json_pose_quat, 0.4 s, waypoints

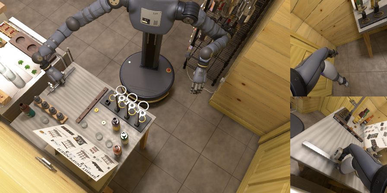R 505 -519 18, 0 0 -100, 39 92 0, 9, tips 15 34 124, 24 58 126, 6 58 125, -10 42 57, -20 38 54. L 394 347 145, 0 0 -100, -100 0 0, 96, tips 15 12 123, 21 -106 124, 4 -106 125, -13 -107 122, -28 -104 102. Base. Camera 1155 137 1463, -42 -5 -91, -21 98 4
{"right": {"position": [0.505, -0.519, 0.018], "rotation": [0.002, -0.198, -0.980, 0.001], "gripper": 0.009, "thumb": [0.015, 0.034, 0.124], "index": [0.024, 0.058, 0.126], "middle": [0.006, 0.058, 0.125], "ring": [-0.010, 0.042, 0.057], "little": [-0.020, 0.038, 0.054]}, "left": {"position": [0.394, 0.347, 0.145], "rotation": [0.000, -0.707, 0.707, 0.000], "gripper": 0.096, "thumb": [0.015, 0.012, 0.123], "index": [0.021, -0.106, 0.124], "middle": [0.004, -0.106, 0.125], "ring": [-0.013, -0.107, 0.122], "little": [-0.028, -0.104, 0.102]}, "base": [0.000, 0.000, 0.000]}

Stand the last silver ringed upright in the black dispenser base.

{"right": {"position": [0.514, -0.492, 0.062], "rotation": [-0.040, -0.223, -0.974, 0.032], "gripper": 0.000, "thumb": [0.024, 0.086, 0.087], "index": [0.018, 0.028, 0.109], "middle": [0.004, 0.031, 0.108], "ring": [-0.010, 0.042, 0.056]}}
